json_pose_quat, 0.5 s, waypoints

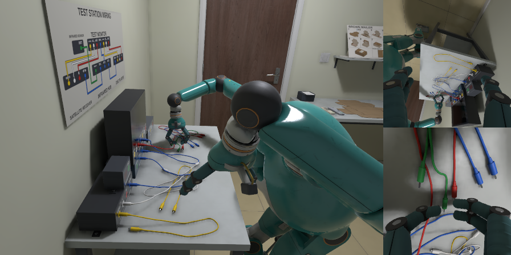R 469 -326 37, -12 14 -98, -99 0 12, 19, tips 0 -19 130, 12 18 130, -12 18 131. L 350 386 298, 12 -41 -90, 96 26 1, 126, tips 0 75 145, 12 -74 147, -12 -74 147. Base. Camera 418 820 613, -1 -92 -38, -100 0 4
{"right": {"position": [0.469, -0.326, 0.037], "rotation": [0.004, -0.702, 0.706, 0.092], "gripper": 0.019, "thumb": [0.000, -0.019, 0.130], "index": [0.012, 0.018, 0.130], "middle": [-0.012, 0.018, 0.131]}, "left": {"position": [0.350, 0.386, 0.298], "rotation": [0.176, 0.593, 0.775, -0.130], "gripper": 0.126, "thumb": [0.000, 0.075, 0.145], "index": [0.012, -0.074, 0.147], "middle": [-0.012, -0.074, 0.147]}, "base": [0.000, 0.000, 0.000]}

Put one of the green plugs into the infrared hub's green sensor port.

{"right": {"position": [0.473, -0.293, 0.037], "rotation": [0.026, -0.619, 0.776, 0.117]}}
